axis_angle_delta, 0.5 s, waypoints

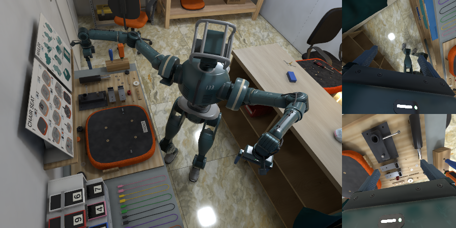R 107 -759 294, 0 0 -100, -82 -58 0, 110. L 450 367 385, 0 0 -100, 0 -100 0, 110. Base. Camera 1009 163 1277, -59 -20 -78, -41 91 7

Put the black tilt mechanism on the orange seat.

right position: -0.1 0.0 0.0; rotation: -0.06 -1.00 0.00 0.2
left position: -0.1 0.0 0.0; rotation: 0.97 0.24 0.02 0.1
base: 3.1 2.2 5.3
